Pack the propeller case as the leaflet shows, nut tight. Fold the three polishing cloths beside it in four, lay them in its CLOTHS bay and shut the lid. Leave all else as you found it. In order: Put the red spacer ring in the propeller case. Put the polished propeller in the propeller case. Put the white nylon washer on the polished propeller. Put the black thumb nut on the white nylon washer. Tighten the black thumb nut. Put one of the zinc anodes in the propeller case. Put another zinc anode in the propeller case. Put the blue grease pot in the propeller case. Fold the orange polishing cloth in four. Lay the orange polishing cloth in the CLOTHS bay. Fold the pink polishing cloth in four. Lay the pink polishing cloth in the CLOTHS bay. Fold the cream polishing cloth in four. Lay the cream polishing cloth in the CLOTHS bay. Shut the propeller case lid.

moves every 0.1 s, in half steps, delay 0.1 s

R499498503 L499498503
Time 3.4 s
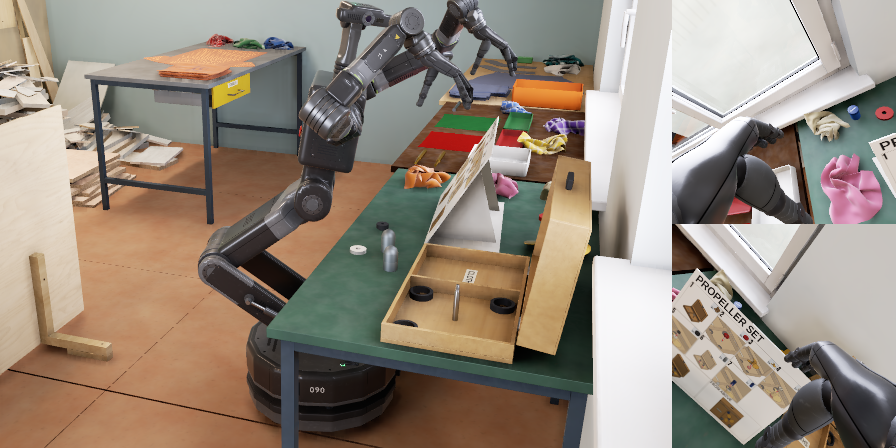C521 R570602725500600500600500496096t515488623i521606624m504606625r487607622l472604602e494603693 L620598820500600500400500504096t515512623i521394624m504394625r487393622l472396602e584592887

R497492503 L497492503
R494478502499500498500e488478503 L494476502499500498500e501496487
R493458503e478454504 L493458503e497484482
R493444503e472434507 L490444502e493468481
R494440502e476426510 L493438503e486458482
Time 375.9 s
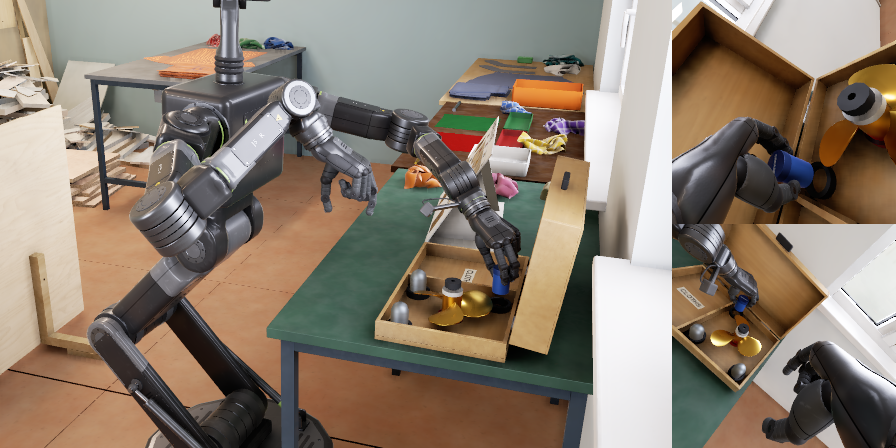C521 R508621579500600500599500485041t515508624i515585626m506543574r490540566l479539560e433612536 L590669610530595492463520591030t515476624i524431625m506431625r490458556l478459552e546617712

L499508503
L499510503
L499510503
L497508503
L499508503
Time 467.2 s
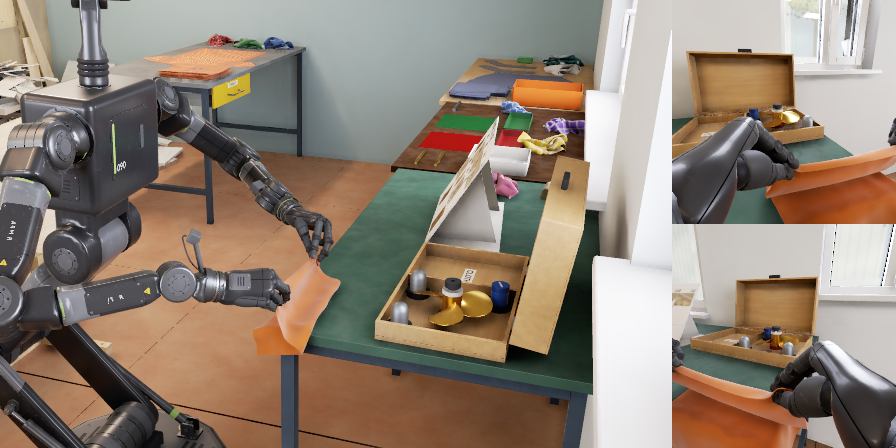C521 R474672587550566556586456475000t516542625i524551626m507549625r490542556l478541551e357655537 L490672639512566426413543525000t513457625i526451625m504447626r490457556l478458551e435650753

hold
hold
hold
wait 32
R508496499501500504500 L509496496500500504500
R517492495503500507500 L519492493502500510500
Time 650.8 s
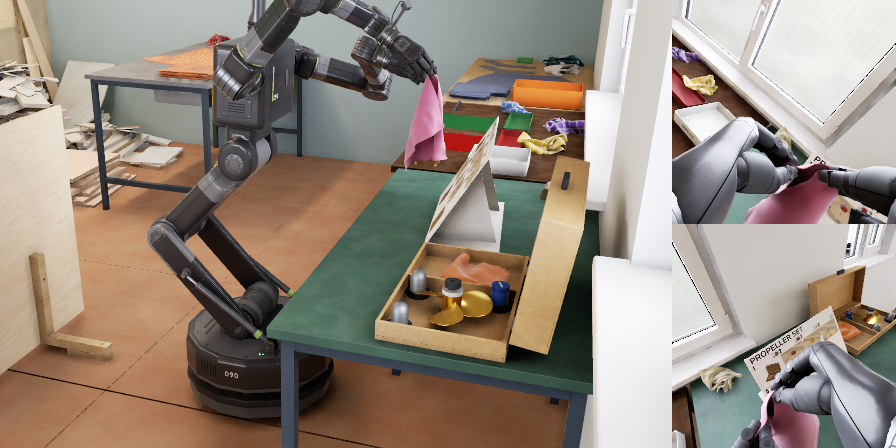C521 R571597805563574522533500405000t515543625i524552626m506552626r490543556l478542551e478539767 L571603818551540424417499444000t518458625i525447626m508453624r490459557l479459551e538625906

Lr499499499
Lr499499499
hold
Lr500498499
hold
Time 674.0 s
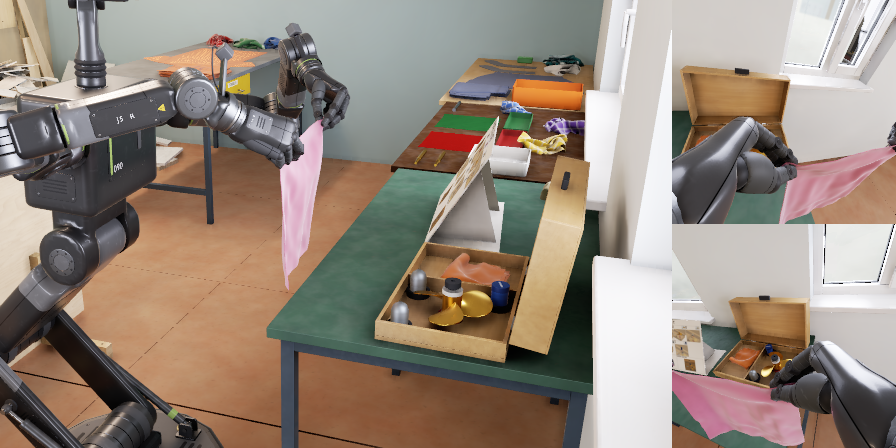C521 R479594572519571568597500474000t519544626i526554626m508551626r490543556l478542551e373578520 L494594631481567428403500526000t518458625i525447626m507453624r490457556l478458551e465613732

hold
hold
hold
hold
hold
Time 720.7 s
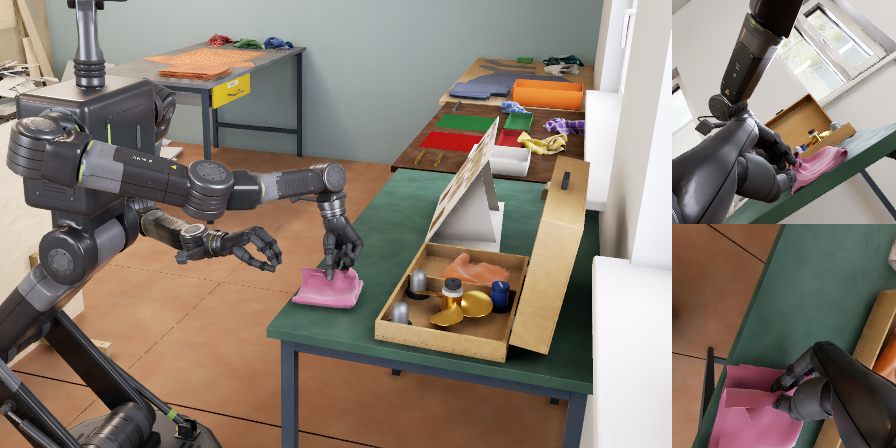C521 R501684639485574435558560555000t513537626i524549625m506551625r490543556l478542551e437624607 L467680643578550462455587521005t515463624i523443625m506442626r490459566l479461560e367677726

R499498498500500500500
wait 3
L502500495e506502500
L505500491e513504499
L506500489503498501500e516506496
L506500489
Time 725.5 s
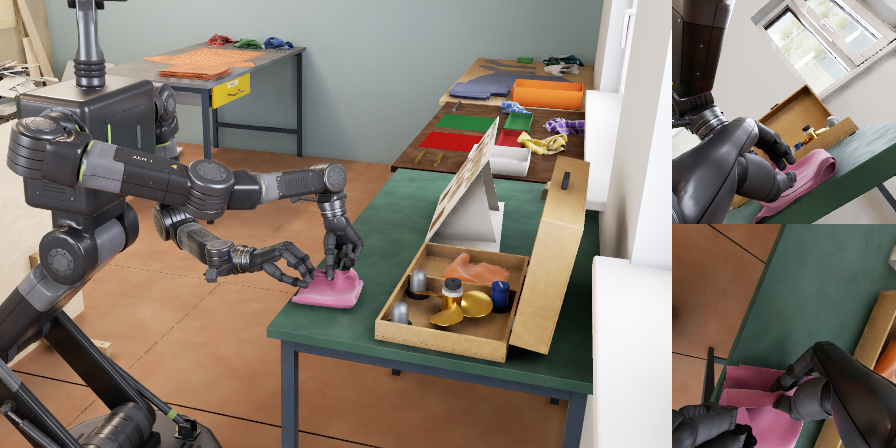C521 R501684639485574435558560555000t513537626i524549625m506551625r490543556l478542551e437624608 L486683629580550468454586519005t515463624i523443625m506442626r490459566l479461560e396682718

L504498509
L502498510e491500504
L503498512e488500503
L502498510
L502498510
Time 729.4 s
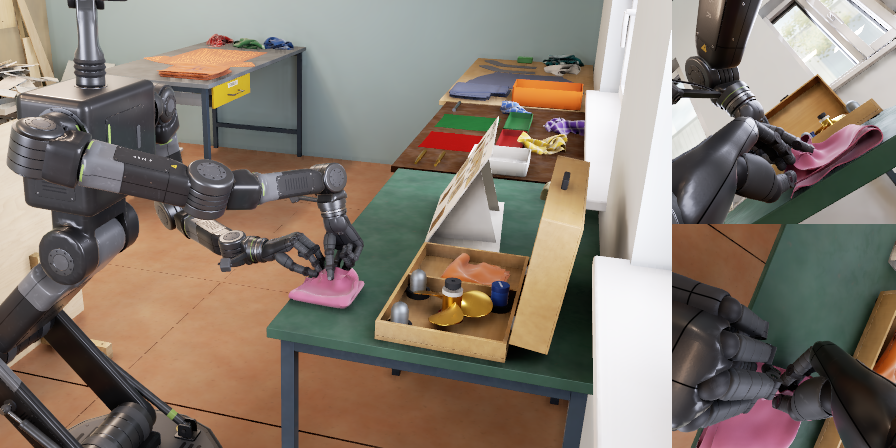C521 R501684639485574435558560555000t513537626i524549625m506551625r490543556l478542551e437624607 L491684647580550468453586519005t515463624i523443625m506442626r490459566l479461560e395679731

L478490520
L472488522
L468488521499500498500
L466490518
L464492512499502498500
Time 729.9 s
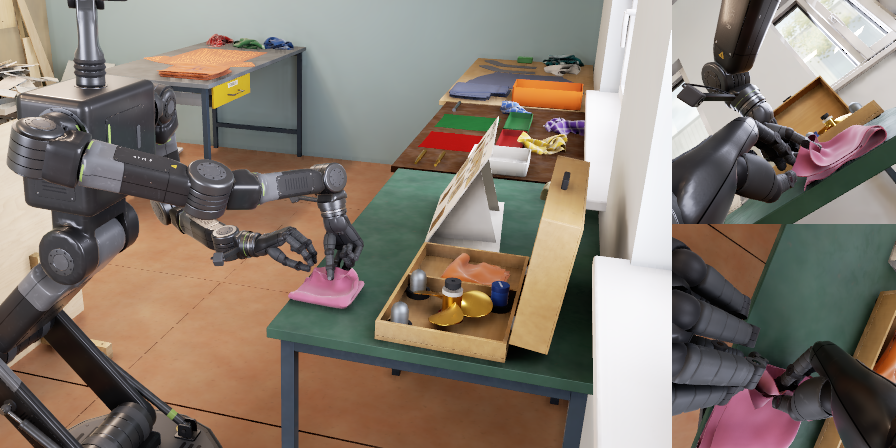C521 R501684639485574435558560555000t513537626i524549625m506551625r490543556l478542551e437624607 L487683651580550468453586519005t515463624i523443625m506442626r490459566l479461560e390677736

L462494507499502498500
L460496501499504496500
L458498497
L457498495499502496500
L458498493499502498500
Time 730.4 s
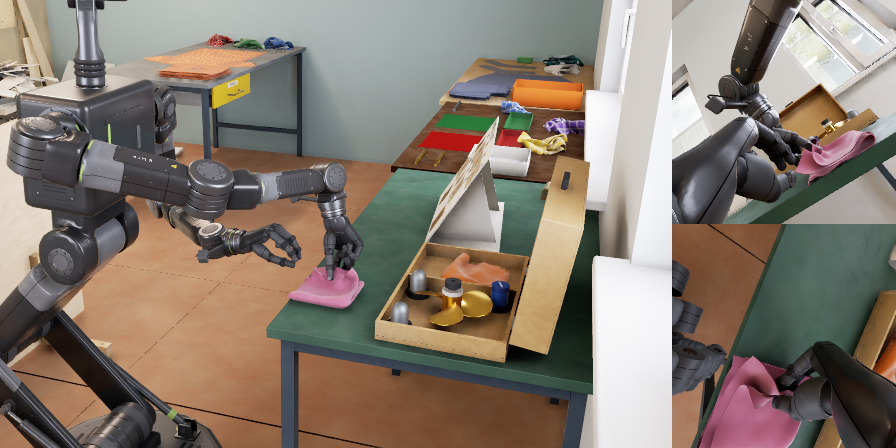C521 R501684639485574435558560555000t513537626i524549625m506551625r490543556l478542551e437624607 L476681653581548466456588519005t515463624i523443625m506442626r490459566l479461560e385674741

L461500488e488496507
L461502483
L462502481
L464502480
L466502479
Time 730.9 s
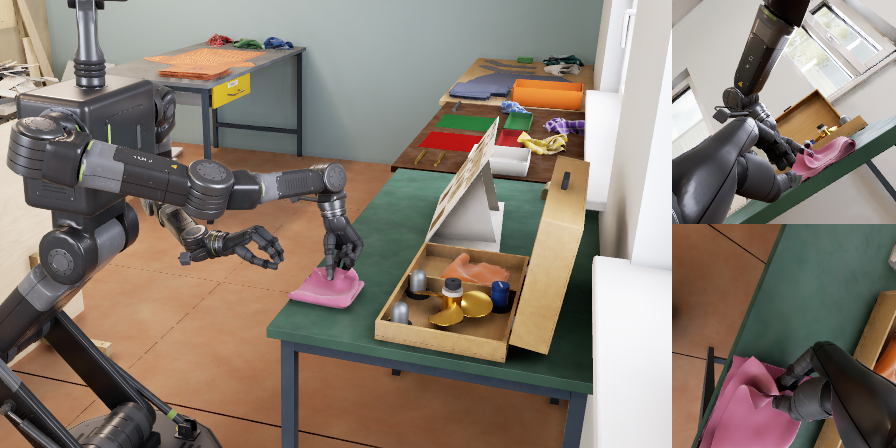C521 R501684639485574435558560555000t513537626i524549625m506551625r490543556l478542551e437624607 L466682651581547465457588519005t515463624i523443625m506442626r490459566l479461560e380674742

L469502482
L475500486
L483500490
L491500493
hold
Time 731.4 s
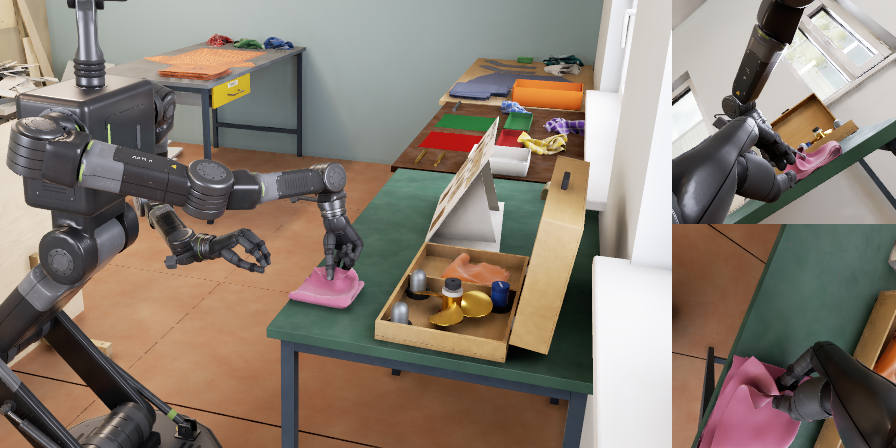C521 R501684639485574435558560555000t513537626i524549625m506551625r490543556l478542551e437624607 L460682647581547465457588519005t515463624i523443625m506442626r490459566l479461560e376674739

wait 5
L501498497
hold
hold
hold
R499496498t503519493i498493497m500495497r500500501l500499501
R499492498t503509497i500501500m500501499r500499502l501498503
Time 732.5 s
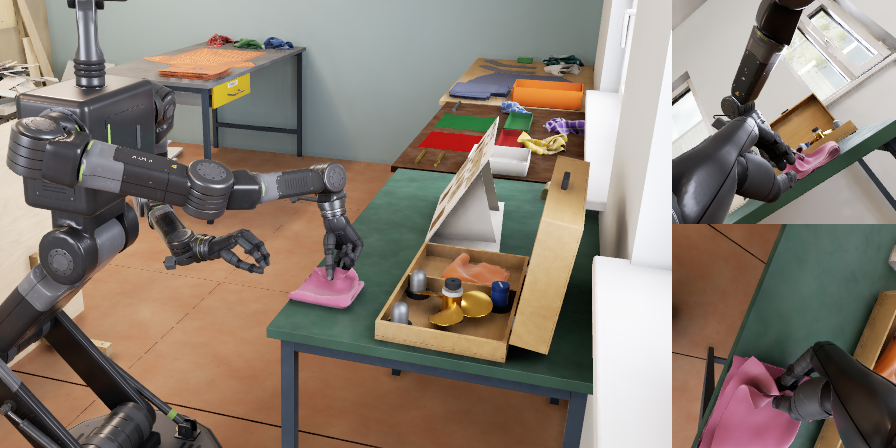C521 R501684639485574435558560555000t513537626i524549625m506551625r490543556l478542551e437624607 L459683646581547465457588519005t515463624i523443625m506442626r490459566l479461560e376674739

Rt502499498i500509500m500508500r500499505l501499505
Rt502496499i500509500m500510501r500498505l501499505
Rt502494499i500513499m500510501r500499504l500499503
Ri500509499m500505500l500500502
Rt500498500i500505500m500501500r500500502l500500502
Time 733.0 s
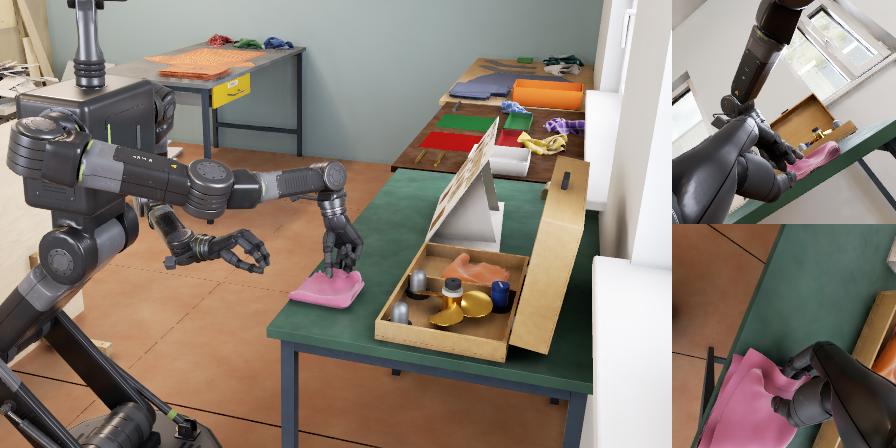C521 R501683639485574435558560555010t515534624i523558625m506561626r490541562l478540556e437623607 L459683646581547465457588519005t515463624i523443625m506442626r490459566l479461560e376674739

Ri500500501r500500502
Rr500500502
R500498500502500499500i500499500r500500502l501500501
R502494506506498500500
R503488514514496499500
R507480519522494500500r500499501l500499501e506484478
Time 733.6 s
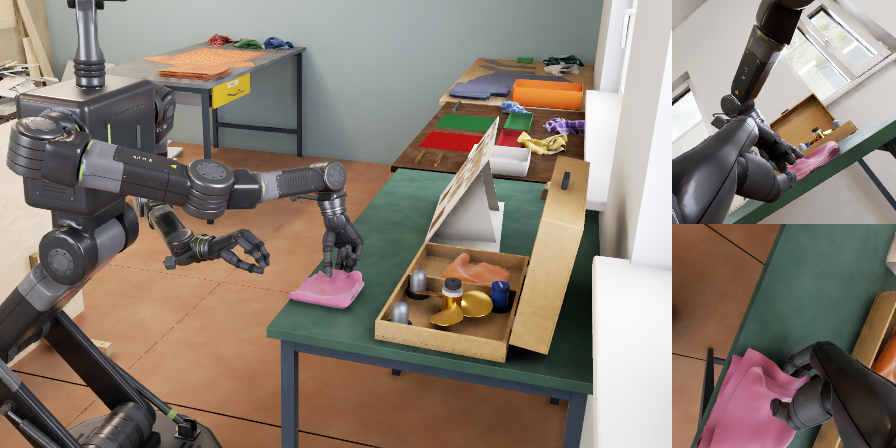C521 R501683639485575436558559556015t515532624i524562625m506562626r490541565l479540559e437623607 L459683646581547465457588519005t515463624i523443625m506442626r490459566l479461560e376674739

R507474517526494500500e510476470
R510466509526492500500e509474464
R509464505526492500500e506476461
R510462498526492500500e506476461
R510462494524490501500e504474460
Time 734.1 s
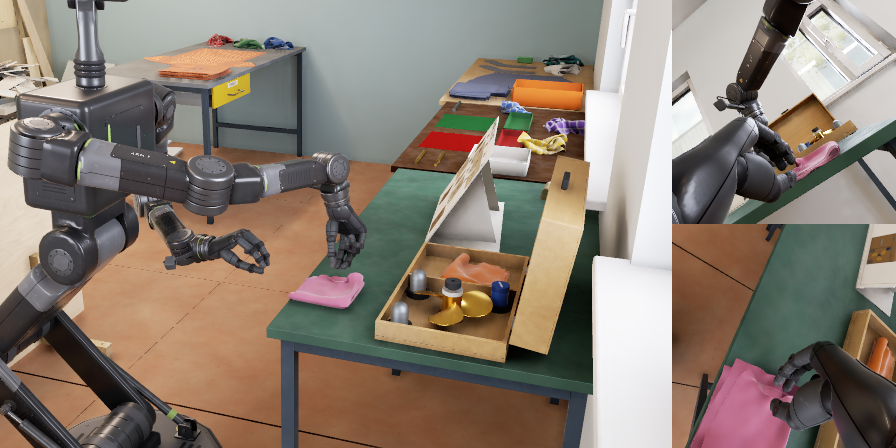C521 R504677643489587451554546570015t515532624i524562625m506562626r490540566l478539560e439618599 L459683646581547465457588519005t515463624i523443625m506442626r490459566l479461560e376675739

R512464487524488501500e502478461
R512470480522488500500e502482461
R515474473522488500500e498486462
R515480468519488499500e497492465
R518480463521488498500e498492467
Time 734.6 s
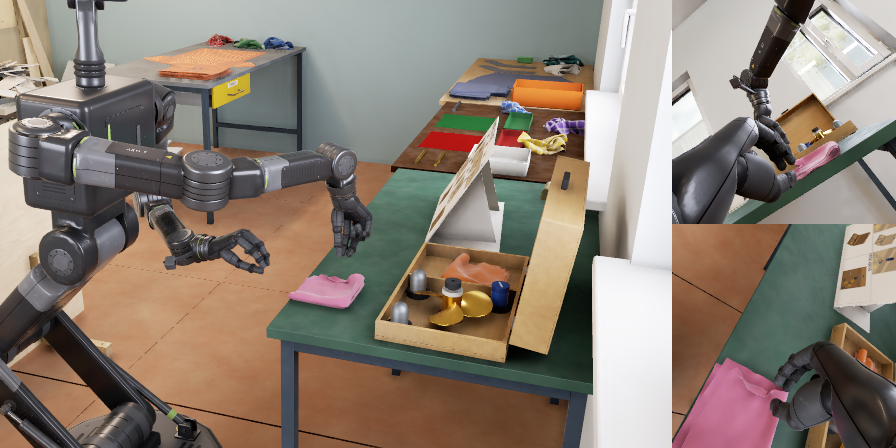C521 R507670641492595468546531583015t515532624i524562625m506562626r490540566l478539560e439613590 L459683646581547465457588519005t515463624i523443625m506442626r490459566l479461560e376675739

R518482463521488498500e499490470
R519482462521488498500e499490477
R518484463519486499500e499494486
R516484466517488500500
R512486471514490499500
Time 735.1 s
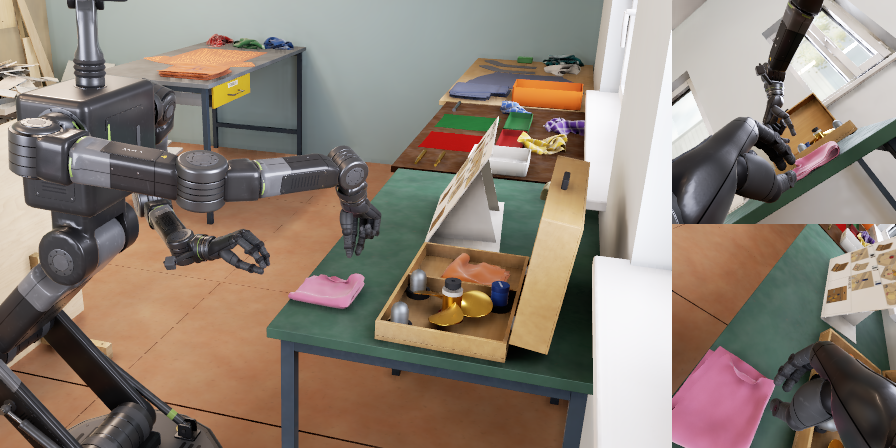C521 R512666633496599485537516592015t515532624i524562625m506562626r490540566l478539560e439611583 L460683646581547465457588519005t515463624i523443625m506442626r490459566l479461560e376674739

R509490479513492499500
R507492484508494499500
R503496492
hold
hold
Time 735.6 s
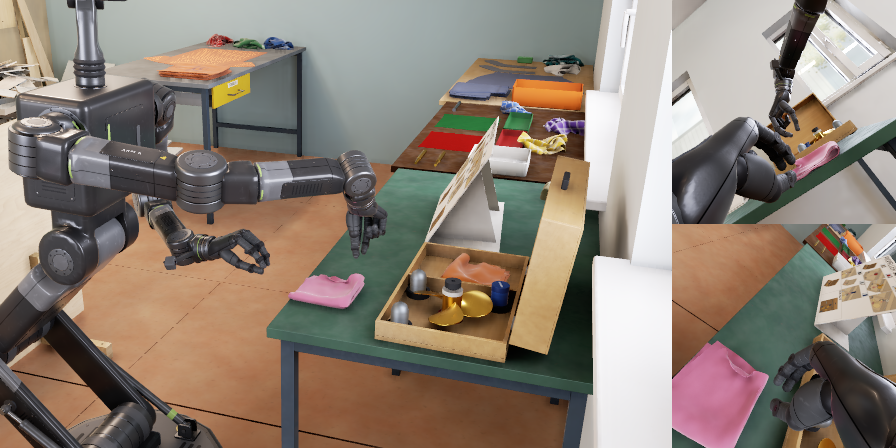C521 R515663628498600494531507595015t515532624i524562625m506562626r490540566l478539560e439611583 L460683646581547465457588519005t515463624i523443625m506442626r490459566l479461560e376674739

hold
hold
hold
R498496501
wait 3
R504508494500502496500t500496500i500504500m500504500 L503502497t500505501i500496500m500496500
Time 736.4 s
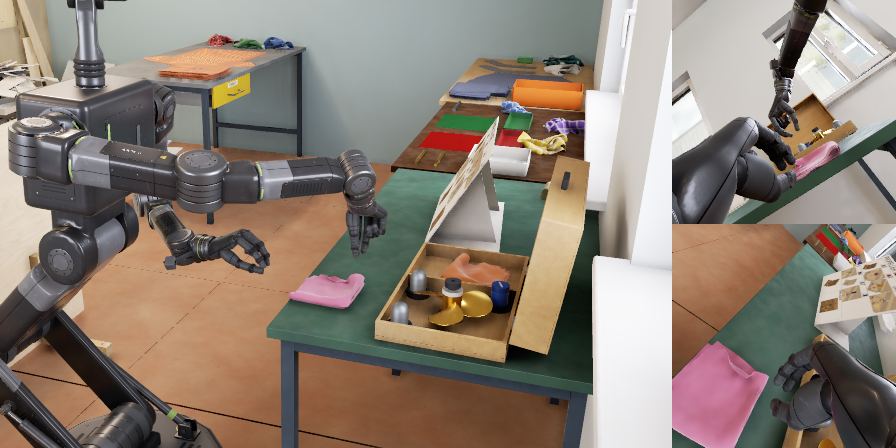C521 R515663628498600493531507595015t515532624i524562625m506562626r490540566l478539560e439611583 L460683646581547465457588519005t515463624i523443625m506442626r490459566l479461560e376674739

R507516491500502489500t500490500i500510500m500510500 L508504493t500510501i500490500m500491500
R512526487500504485500t500485500i500515500m500515500 L513508489499500498500t500515500i500485500m500486500
R514532486499506481500t500483500i500517500m500517500 L515510488t500517500i500483500m500483500
R516536485498508479500t500486500i500514500m500514500e491518467 L516512487500498500500t500518500i500482500m500482500
R516538485498506479500i500508500 L518512486t500514500i500487500m500487500
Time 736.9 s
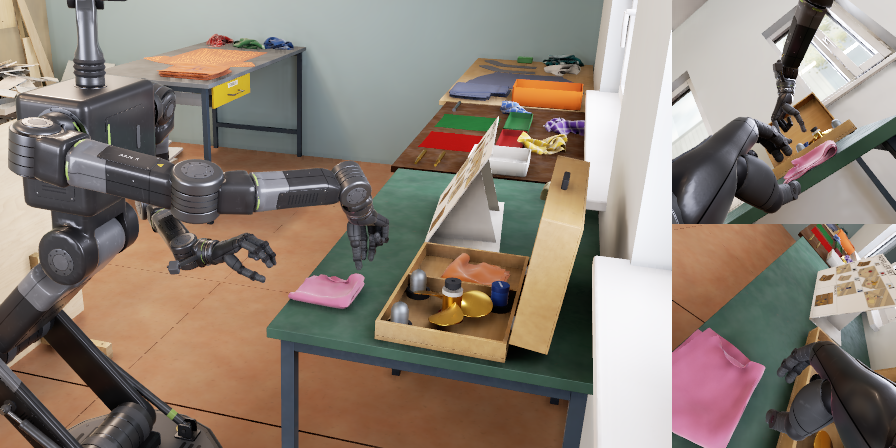C521 R518669626508599493535504594048t515516624i524579625m506579626r490540566l478539560e437615578 L462684644581547465457589519038t515480625i523426625m506426626r490459566l479461560e378676737

R515536488499506481500 L518512484500498500500
R511540489500504483500 L518510486
R506540493500502489500 L516512487
R504542494500502494500 L516512487500498500500
R500540500 L515510488
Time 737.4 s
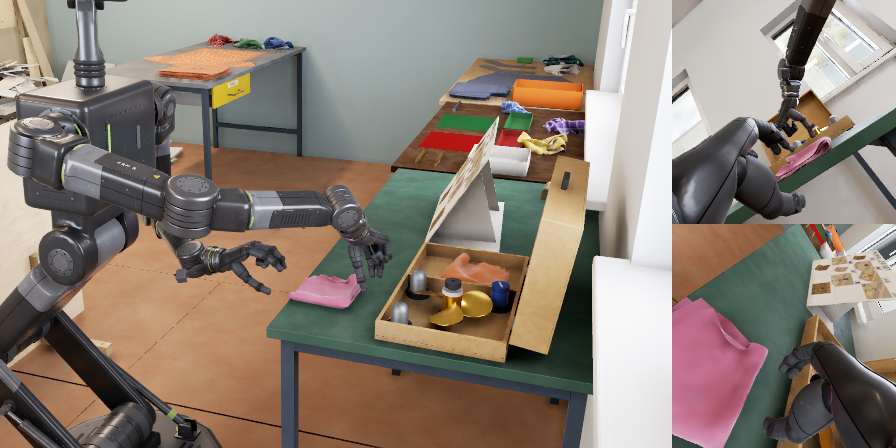C521 R521679623521597491538500592060t515509624i524584625m506585626r490540566l478539560e435620573 L467688641581547466457588518059t515491625i524416625m506416626r490459566l479461560e381678732

R497536499 L513510489
R497528499499500498500 L512508491
R498518501 L508504493
R498510501
hold
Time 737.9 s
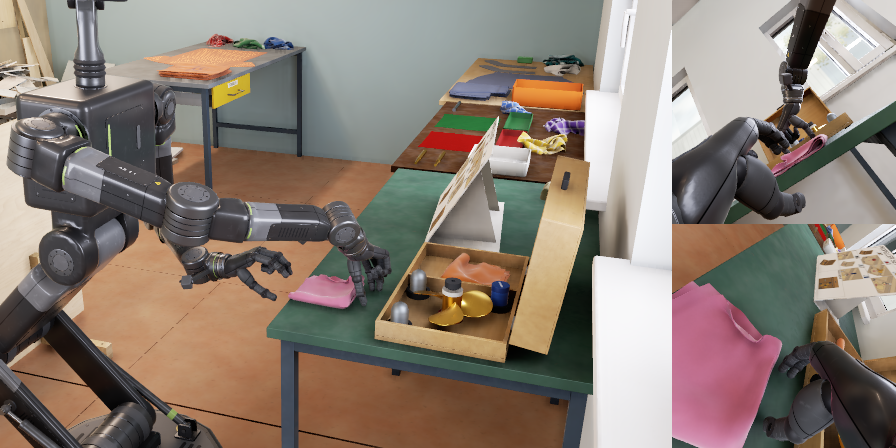C521 R521687623522597491539500592060t515509624i524584625m506585626r490540566l478539560e434625575 L470690639582547466457588518060t515491625i524416625m506416626r490459566l479461560e384679729

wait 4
L498500501
hold
hold
hold
R496498500 L502496499
R492498501 L506496498500498500500
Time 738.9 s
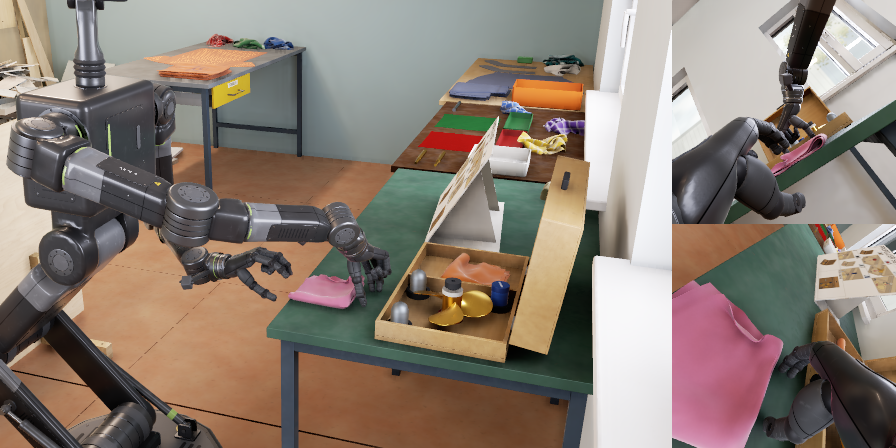C521 R521687623522597491539500592060t515509624i524584625m506585626r490540566l478539560e434625576 L470690639582547466457588518060t515491625i524416625m506416626r490459566l479461560e384679729

R486498503 L511496496
R484498504 L515496494
R483498505 L517496495
R483498505 L517496495
R483498505 L516496496
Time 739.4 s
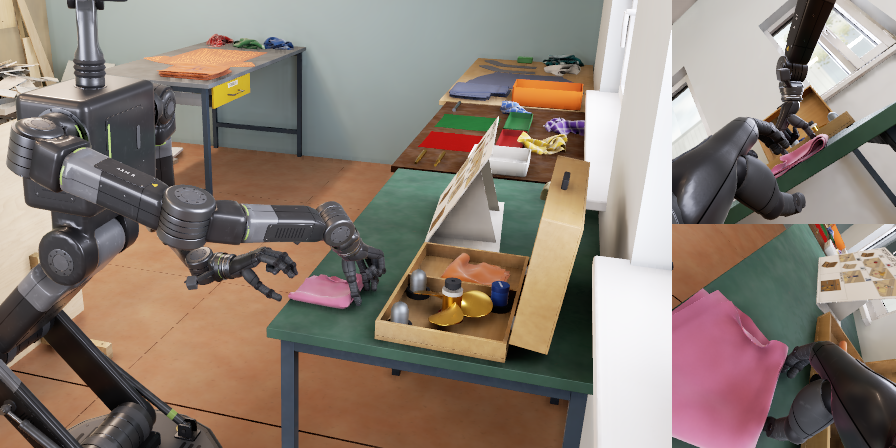C521 R518687625522597491539500592060t515509624i524584625m506585626r490540566l478539560e433625572 L474690638582547467457588517060t515491625i524416625m506416626r490459566l479461560e385680727

R483498505 L516496496
R483498507 L516496496
R483498505 L517496493
R483498505 L515496494e515502494
R483498505 L515496494e515502494
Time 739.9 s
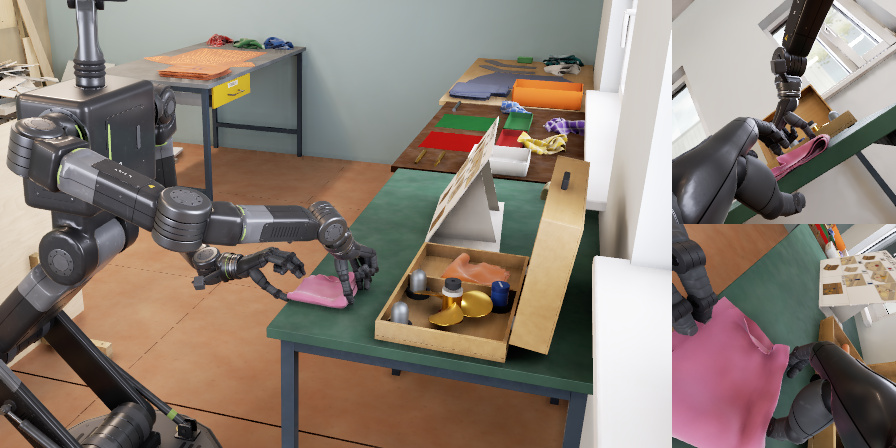C521 R514687626523597491539500592060t515509624i524584625m506585626r490540566l478539560e432625568 L478689637582547467457588517060t515491625i524416625m506416626r490459566l479461560e388681725

R484498504 L514496497e512502493
R487498505 L514496497e508502493
R489498504 L510496498502498499500e506500493
R491498504 L507496497
hold
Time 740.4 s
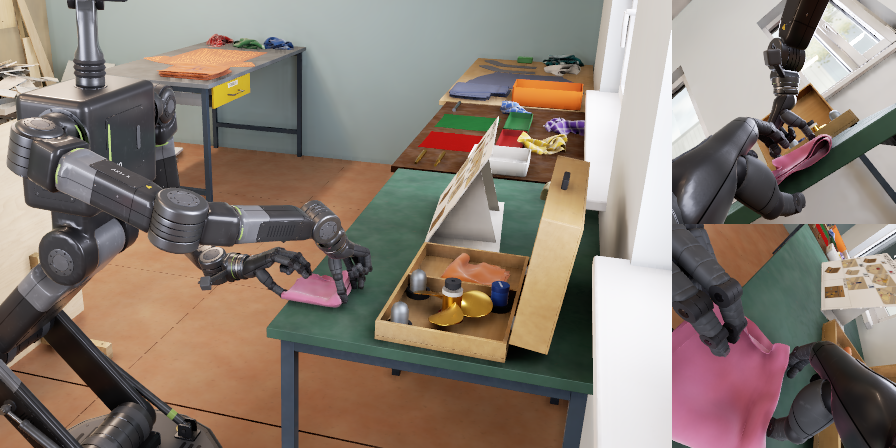C521 R511687627522597491539500592060t515509624i524584625m506585626r490540566l478539560e431624566 L482689636582547468457588518060t515491625i524416625m506416626r490459566l479461560e390681723

L500498500
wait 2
R496498500
R492498501
R490498502
R488498503
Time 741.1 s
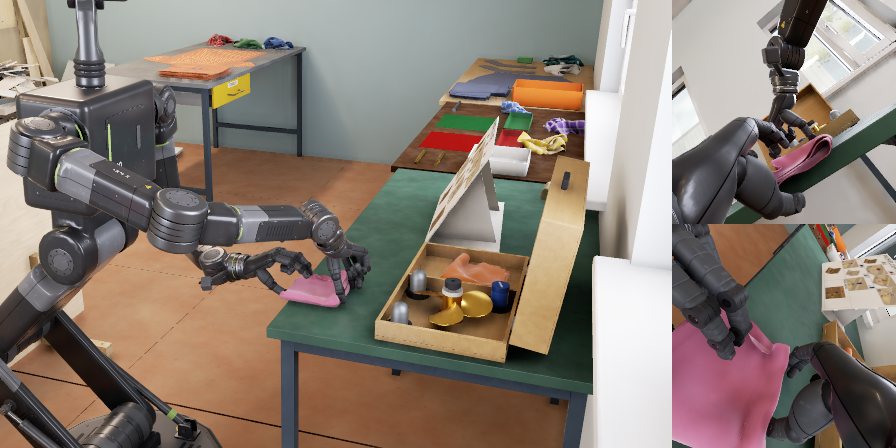C521 R510687627522597491539500592060t515509624i523584625m506585626r490540566l478539560e430624565 L482689636582547468457588518060t515491625i524416625m506416626r490459566l479461560e391681723

R488498503
R489498504
R491498504
R493498503
hold
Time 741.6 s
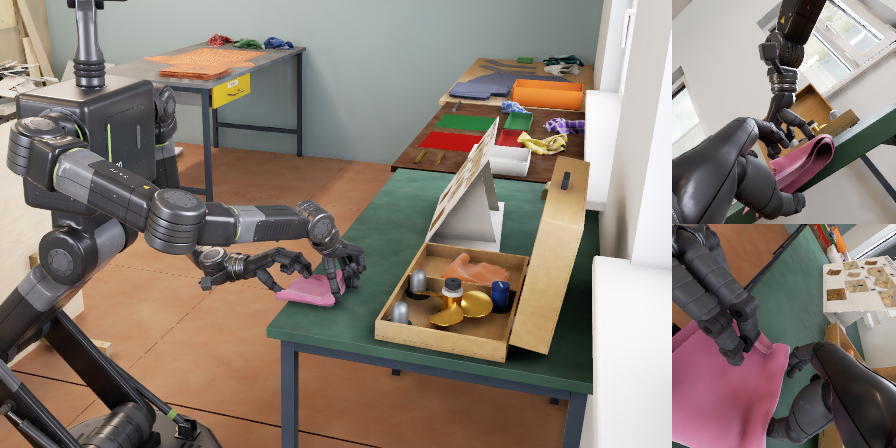C521 R508687628522597491539500592060t515509624i523584625m506585626r490540566l478539560e429624563 L482689636582547468457588518060t515491625i524416625m506416626r490459566l479461560e391681723

hold
hold
Ri501500500 L502494499498502501500t500496500i500501500m500501500
L502490499t500491499i500503500m500504499r500500498l500500499
L502484499t500495500i500505500m500504500r500501500l500499500
L497482499t500495500i500503500m500503500r500500499l500500499
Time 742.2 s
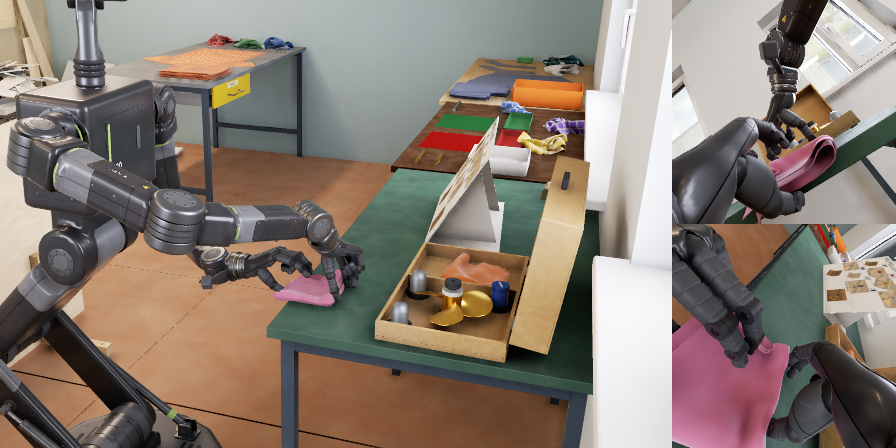C521 R507687628522597491539500592060t515509624i524584625m506585626r490540566l478539560e429624563 L482688636582547467457588517055t515487625i523417625m506417625r490459566l479461560e391681723

L496480500t500490499i500506500m500506499r500500498l500499498
L494480500t501487498i500506499m500506498r500500497
Ri500501500 L498482501t501483497i499509499m500509498r500500497l501500497
L502484499i499507499m500507499r500500497l501499498
Ri499500500 L506486498t500488497i500508499m500508499r500500497l501499498
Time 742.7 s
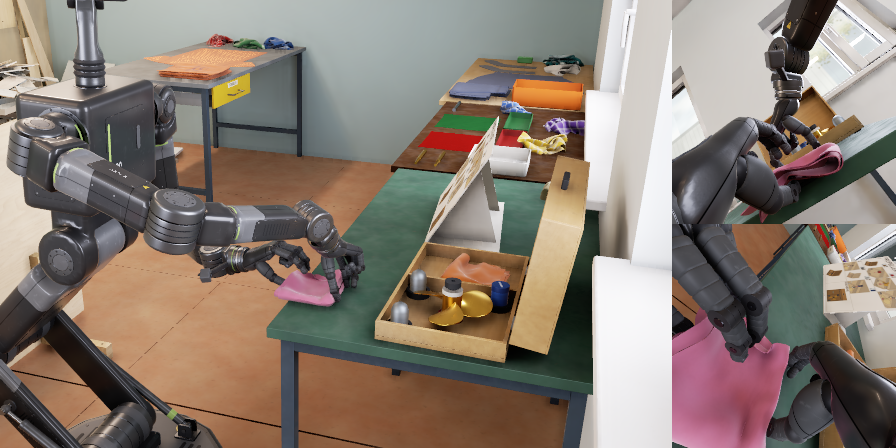C521 R507687628522597491539500592060t515509624i524584625m506585626r490540566l478539560e429624563 L482684636582547467456588517032t516473623i523426625m506426624r490460563l479460557e389681723

L508490499t500494499m500506500r500500497l500500498
L508496499t499508503i501501501m500500502r500500505l500501504
L504500499t499510503i500497501m500497502
L500504500t500501501i500501500m500500501r500499504l500501503
L498504501t500499501i500503501m500504501r500500502l500500501
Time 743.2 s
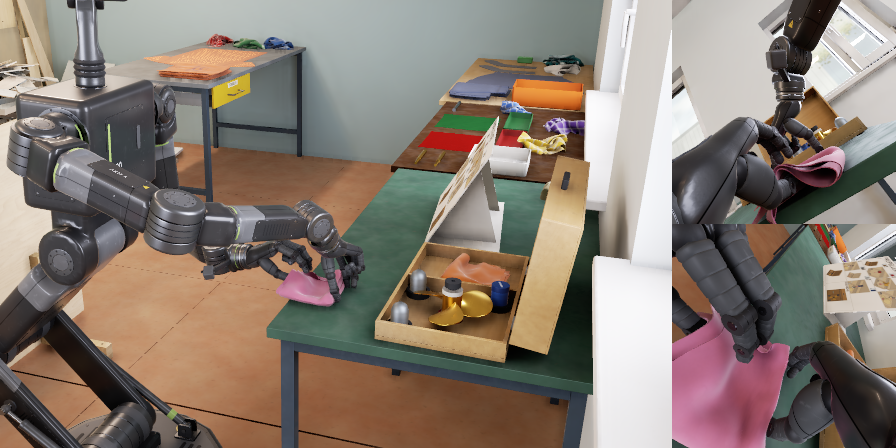C521 R507687628522597491539500592060t515509624i523584625m506585626r490540566l478539560e429624563 L484682635582547467456588517023t515470623i524431625m506432625r490460565l479461558e390681721

L496504501
L496504501t499499501i500503500m500504500l500500501
L496502501t500501500m500501499
Lt500494499i500504499m500504499r500500499l500500499
L497498499t500499500i500501500m500502500l501500500
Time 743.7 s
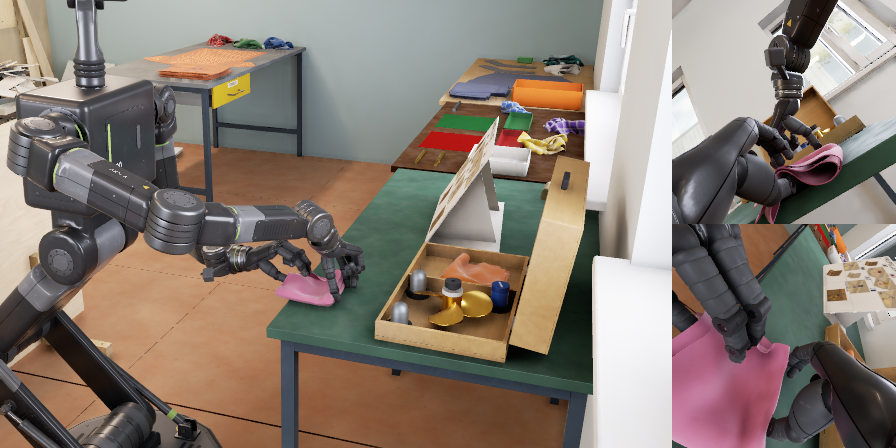C521 R507687628522597491539500592060t515509624i523584625m506585626r490540566l478539560e429624563 L483684636582547467457588517018t515469624i523435625m506436625r490460566l479461559e390681722

Lt500498499i500499500m500501500
Lt501492497i500503499m500504498r500499498l500500499
Lt500499500i500499500m500501500r499500500l500500501
Lt500494499i500503500m500503499r500500499l500500499
Lt501490497i499505499m500505499r500500497l500500497
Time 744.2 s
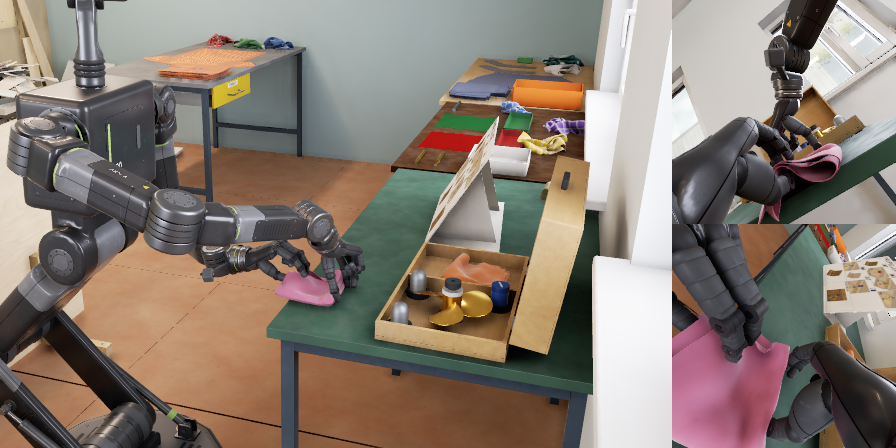C521 R507687628522597491539500592060t515509624i523584625m506585626r490540566l478539560e429624563 L483684635582547467456588517008t516462622i523438624m506440624r490460565l479461559e390681722

Lt501485495i499508498m499507497r500500497l501500497
Lt499506502i500498501m500498502r500500502l500500501
Lt499512503i501498501m500495502r500500502l500500502
Lt499513503i501498501m501494502r500500502
Lt500507502m500497501r500500501l500500501
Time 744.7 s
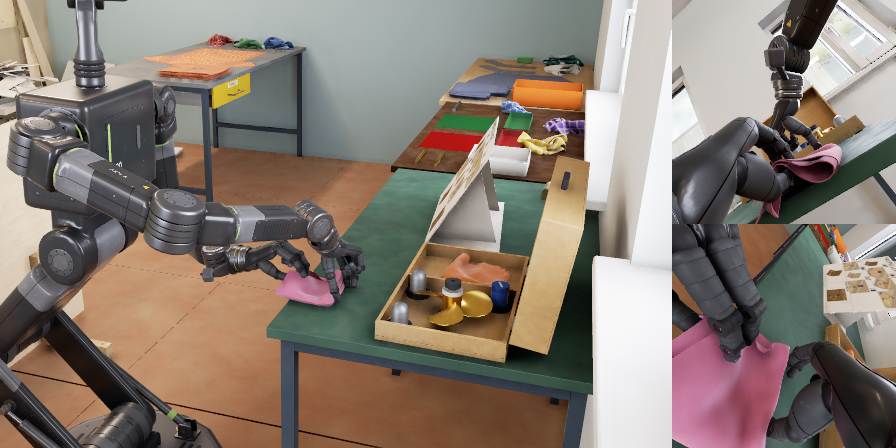C521 R507687628522597491539500592060t515509624i523584625m506585626r490540566l478539560e429624563 L483684635582547467456588517008t515463623i523439625m506441625r490460565l479461558e390681722

Lt500501500m500499500
Lt500498500m500501500
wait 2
L496500501t500494500i500504500m500505500
L496504501t500494500i500505500m500506500
Lt500493500i500505500m500506500
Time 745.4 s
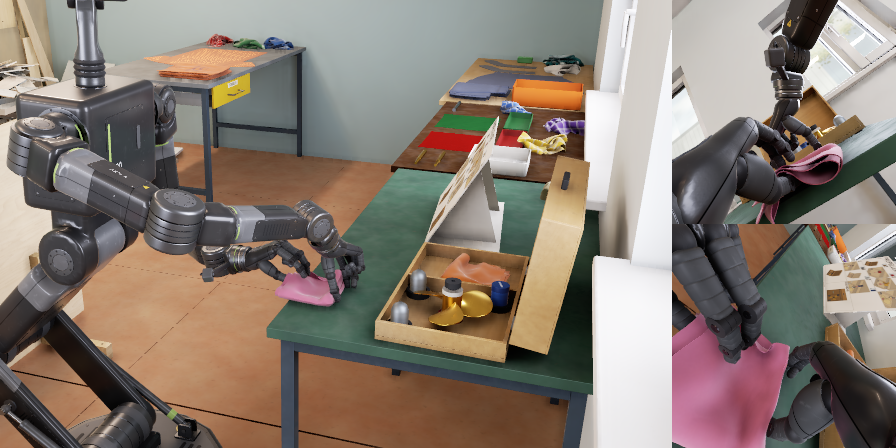C521 R507687628522597491539500592060t515509624i523584625m506585626r490540566l478539560e429624563 L483684636582547467456588517011t515466625i524440625m507440626r490460566l479461559e390681722

Lt500494500i500505500m500506500
L498498501t500494500i500505500m500506500
Lt500492499i500506500m500506499
Li499507499m500508499
Lt500496498i499508498
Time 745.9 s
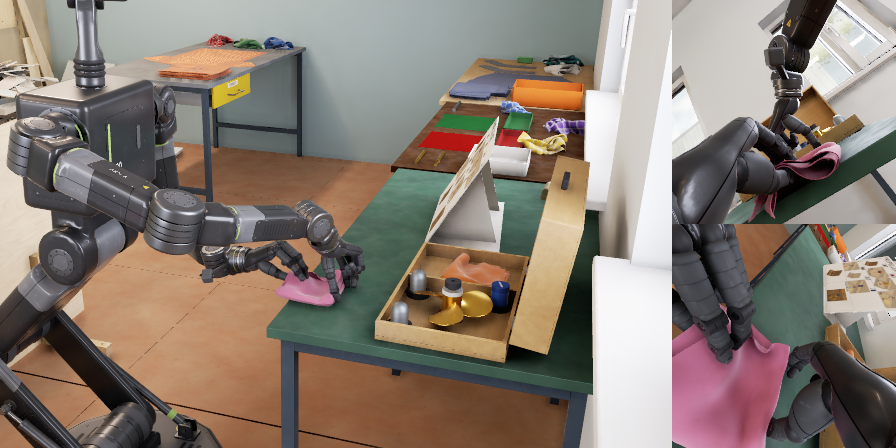C521 R507687628522597491539500592060t515509624i523584625m506585626r490540566l478539560e429624563 L483684636582547467457588517001t515462626i525445627m507446627r490460566l479461559e390681722

Lt500492497i498505498m499505497
Lt501485496i498506498m498506496r500499499l500500499
Lt501480494i497507497m498507495r500500497l501500497
Lt502480494
Li498509497m500509496r500500497
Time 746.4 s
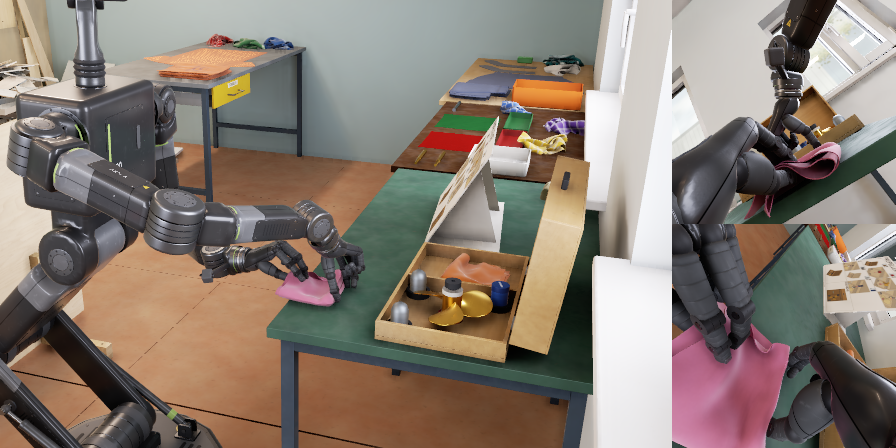C521 R507687628522597491539500592060t515509624i523584625m506585626r490540566l478539560e429624563 L483684636582547467456588517000t514462626i524447626m506447627r490460564l479461557e390681722

Li498509497r500500497l501499498
Ll501500498
Lr500500497l500500498
Lr500500497l500500498
Ll500500498
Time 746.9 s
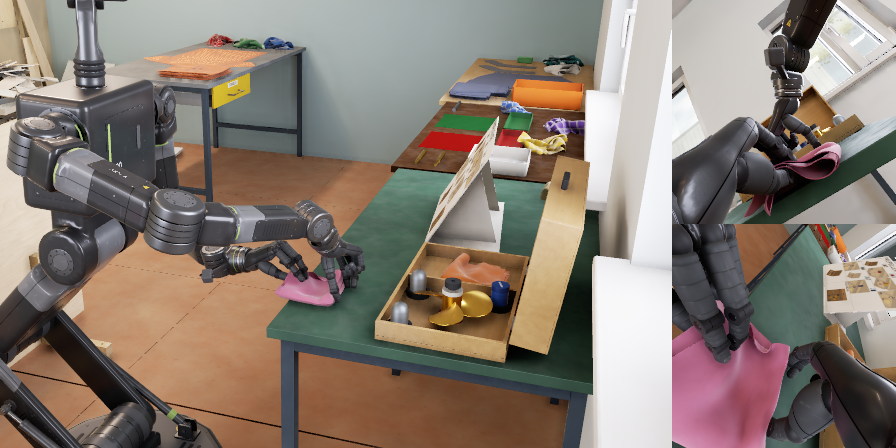C521 R507687628522597491539500592060t515509624i523584625m506585626r490540566l478539560e429624563 L483684636582547467457588517000t515462626i525447626m508447627r491460560l479461554e390681722

Lr499499498l500499498
Re504490499
Re508470499 Lr499499499l500499499
Re513452501 Lr500499499l500499499
Re516446507
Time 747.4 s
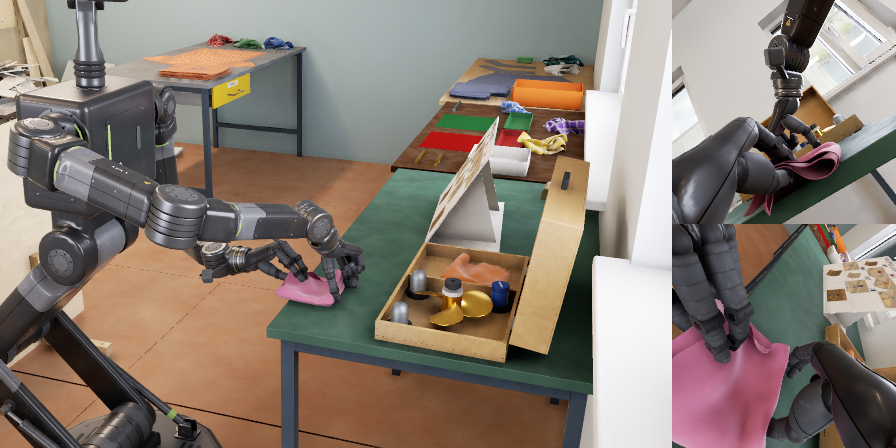C521 R507687628522597491539500592060t515509624i523584625m506585626r490540566l478539560e430621563 L483684636582547467456588517000t515462626i525447626m508447627r490459557l479459552e390681722

Re514448509 Lr500499499l500499499
R498496501e513450512 Lr500499499
Re512454515
Re511456517 Lr500499499
Re510460520
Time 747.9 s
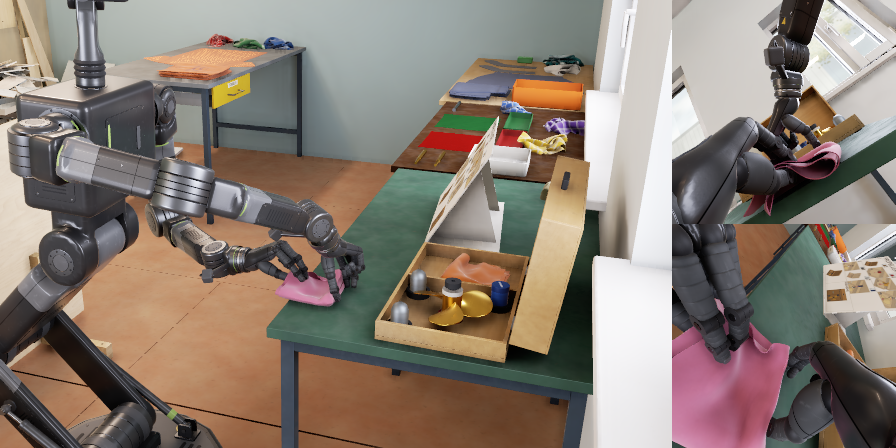C521 R507687628522597491539500592060t515509624i523584625m506585626r490540566l478539560e434609565 L483684636582547467457588517000t515462626i525447626m508447627r490458556l478458551e390681722

Re507462519
R503494497t500505500i500495500m500495500e505476513
R510484492503500501500t500511500i500489500m500489500
R513472484506498500500t500512500i500488500m500488500
R510458477514498499500t500511500i500490500m500489500
